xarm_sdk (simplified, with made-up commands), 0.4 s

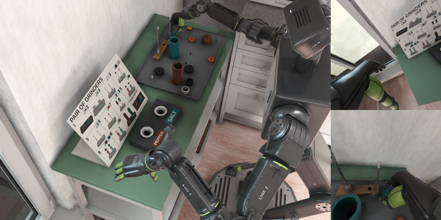R 564 -550 870, 22 31 -92, 83 -56 0, 8, tips 15 30 124, 15 63 125, 6 43 75, -10 40 66, -22 39 59. L 475 368 1025, 0 0 -100, -100 0 0, 96, tips 15 12 123, 21 -106 124, 4 -106 125, -13 -107 122, -28 -104 102. Base. Camera 249 897 2085, 15 -60 -78, -97 -24 0
right.set_servo_cartesian([563.9, -550.4, 869.8, 179.8, -22.4, 56.1])
right.set_gripper_position(68)
right.move_thumb(15.2, 30.4, 124.4)
right.move_index(15.4, 62.8, 125.2)
right.move_middle(6.4, 43.3, 74.6)
right.move_ring(-9.7, 39.9, 65.8)
right.move_little(-21.6, 39.2, 59.4)
left.set_servo_cartesian([474.9, 367.5, 1025.2, 179.9, -0.1, -90.0])
left.set_gripper_position(850)
left.move_thumb(15.0, 12.0, 123.1)
left.move_index(21.1, -105.6, 124.2)
left.move_middle(4.0, -106.2, 125.3)
left.move_ring(-12.6, -106.9, 121.5)
left.move_little(-28.1, -104.4, 102.2)
base.move(0.0, 0.0, 0.0)

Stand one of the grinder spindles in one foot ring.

right.set_servo_cartesian([564.6, -548.7, 870.6, 179.8, -22.3, 56.1])
right.set_gripper_position(69)
right.move_thumb(14.9, 30.5, 124.5)
right.move_index(14.6, 63.3, 125.1)
right.move_middle(6.3, 43.3, 74.8)
right.move_ring(-9.8, 40.0, 65.4)
right.move_little(-21.3, 39.3, 59.0)
left.set_servo_cartesian([474.9, 367.5, 1025.2, 179.8, -0.2, -90.0])
base.move(0.0, -0.1, 0.0)
